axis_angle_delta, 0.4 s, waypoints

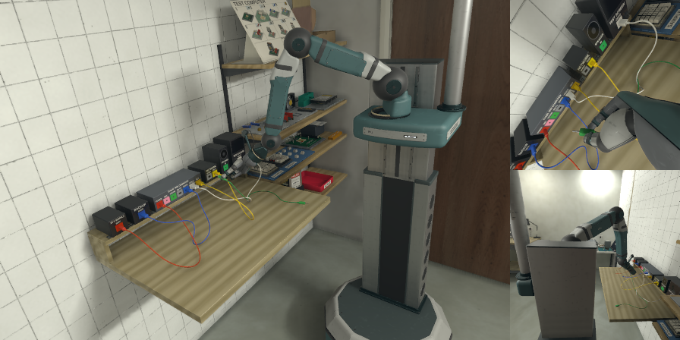R 407 -510 998, 86 -41 -29, -48 -51 -71, 0, tips 14 36 124, 17 56 126, 7 45 63. Base. Camera 1315 436 1589, -69 -60 -40, -61 78 -11

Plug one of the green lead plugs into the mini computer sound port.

position: 8.1 -6.2 -1.0; rotation: 0.66 -0.54 -0.51 14.0; thumb: 0.2 1.4 -0.4; index: 0.2 -1.4 -0.5; middle: 0.0 0.0 0.0
base: 0.0 0.0 0.0
